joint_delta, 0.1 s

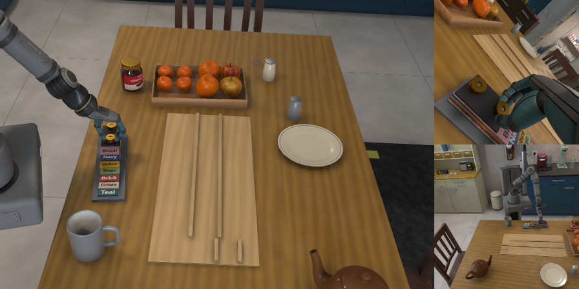R joints -100 47 -51 131 -16 2 88, 356 220 69, 0 0 -100, 99 -15 0, 19, tips 10 24 104, 20 55 105, 5 56 105. Torso joints 562. Base. Camera 292 -963 1027, 23 73 -64, 96 -26 5

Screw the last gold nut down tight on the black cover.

R498500498500500502501485t505518494i499492498m500490496 B500500500
